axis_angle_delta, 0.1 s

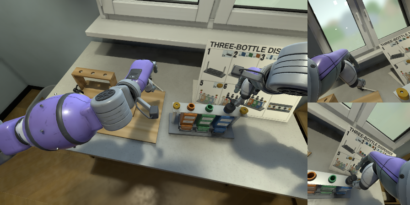R 436 -249 222, 0 0 -100, 92 -39 0, 38, tips 15 21 124, 24 73 125, 6 73 125, -10 40 66. L 491 20 230, 53 -29 -80, -82 7 -57, 26, tips 15 -18 125, 15 -75 125, 6 -43 74, -10 -40 66. Base. Head 3 54. Camera 147 4 573, 58 3 -81, 5 -100 0

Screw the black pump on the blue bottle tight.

right position: 0.0 0.0 -0.1; thumb: 0.0 0.0 0.0; index: 0.0 0.0 0.0; middle: 0.0 0.0 0.0; ring: 0.0 0.0 0.0
left position: 1.4 3.8 0.4; rotation: -0.58 0.44 0.68 16.1; gripper: 2.7; thumb: 0.0 0.0 0.0; index: 0.0 0.1 0.0; middle: 0.0 0.0 0.0; ring: 0.0 0.0 0.0
head: -0.1 -0.1
